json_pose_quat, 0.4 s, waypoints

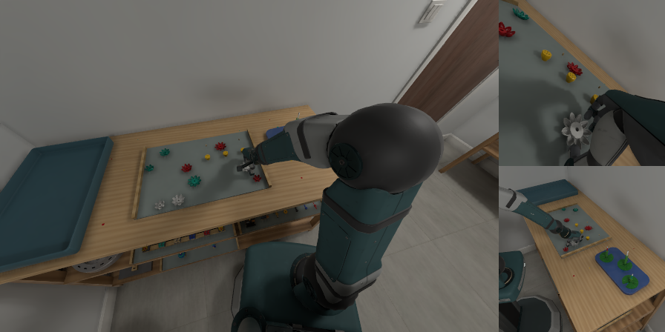R 466 236 12, -2 6 -100, 92 39 0, 32, tips 16 14 108, 15 79 109, 6 44 74. Camera 14 181 615, 60 6 -80, 10 -99 0
{"arm": {"position": [0.466, 0.236, 0.012], "rotation": [0.025, -0.550, -0.834, -0.019], "gripper": 0.032, "thumb": [0.016, 0.014, 0.108], "index": [0.015, 0.079, 0.109], "middle": [0.006, 0.044, 0.074]}}

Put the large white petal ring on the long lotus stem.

{"arm": {"position": [0.466, 0.236, 0.007], "rotation": [0.025, -0.555, -0.831, -0.019]}}
